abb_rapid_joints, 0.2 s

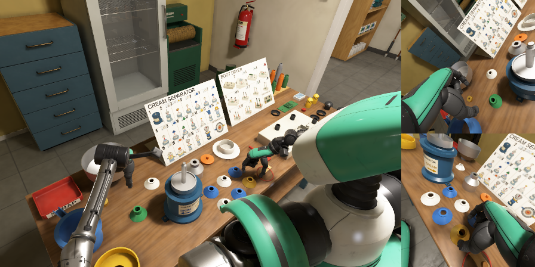R joints 96 57 -111 108 99 -31 -5, 473 -103 799, -20 17 -97, 65 76 0, 37, tips 15 11 124, 15 82 125, 6 44 74, -10 41 66, -21 39 59. L joints 79 102 -64 122 87 -56 15, 460 394 980, 0 0 -100, -99 14 0, 36, tips 15 -11 125, 15 -82 125, 6 -43 74, -10 -40 66, -22 -39 60. Torso joints 218. Camera -80 401 1586, 70 -31 -64, -36 -93 6
T_ROB_R: MoveAbsJ [95.6,56.6,-110.7,107.7,99.4,-30.8,-4.6], vmax, fine, tool0;
T_ROB_R: g_MoveTo 37.1;
T_ROB_R: Set_thumb [14.8,10.9,124.2];
T_ROB_R: Set_index [14.9,82.3,125.3];
T_ROB_R: Set_middle [6.5,43.7,74.3];
T_ROB_R: Set_ring [-9.7,40.5,65.9];
T_ROB_R: Set_little [-21.0,39.1,59.5];
T_ROB_L: MoveAbsJ [78.9,102.1,-64.4,121.6,87.4,-56.1,15.2], vmax, fine, tool0;
T_ROB_L: g_MoveTo 36.3;
T_ROB_L: Set_thumb [15.0,-11.5,124.5];
T_ROB_L: Set_index [15.5,-82.1,125.2];
T_ROB_L: Set_middle [6.1,-43.5,74.1];
T_ROB_L: Set_ring [-9.7,-40.0,66.3];
T_ROB_L: Set_little [-21.6,-38.8,60.0];
Set_torso [218.4];

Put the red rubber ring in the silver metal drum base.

T_ROB_R: MoveAbsJ [92.4,55.0,-110.6,104.8,99.4,-28.7,-6.7], vmax, fine, tool0;
T_ROB_R: g_MoveTo 23.2;
T_ROB_R: Set_thumb [14.8,21.9,124.2];
T_ROB_R: Set_index [14.9,71.3,125.3];
T_ROB_R: Set_middle [6.5,43.6,74.3];
T_ROB_R: Set_ring [-9.7,40.6,65.9];
T_ROB_R: Set_little [-21.6,39.0,59.7];
T_ROB_L: MoveAbsJ [78.9,102.0,-64.4,121.6,87.3,-56.1,15.2], vmax, fine, tool0;
T_ROB_L: g_MoveTo 36.8;
T_ROB_L: Set_thumb [15.1,-11.4,124.5];
T_ROB_L: Set_index [15.5,-82.4,125.2];
T_ROB_L: Set_middle [6.1,-43.5,74.2];
T_ROB_L: Set_ring [-9.7,-40.0,66.4];
T_ROB_L: Set_little [-21.4,-38.8,60.0];
